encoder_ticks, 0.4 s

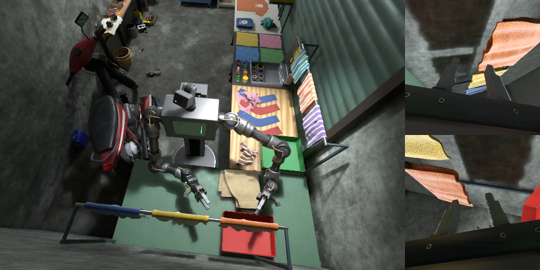R joints 39 0 -76 90 40 -11 -82, 579 159 1057, 74 58 36, 43 0 -90, 44. L joints 68 71 -119 86 69 20 -11, 583 463 1062, 78 -53 33, -40 -2 92, 44. Torso joints 734. Base. Camera 769 123 2278, -48 -3 -88, -9 100 2
2494,2051,1183,3077,2505,1922,1115,44,2824,2858,689,3024,2837,2270,1925,44,734,0,0,2048

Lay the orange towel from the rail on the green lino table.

2554,1951,1178,2837,2524,2140,1122,44,2640,2705,970,2691,2999,2415,2063,44,734,0,0,2048
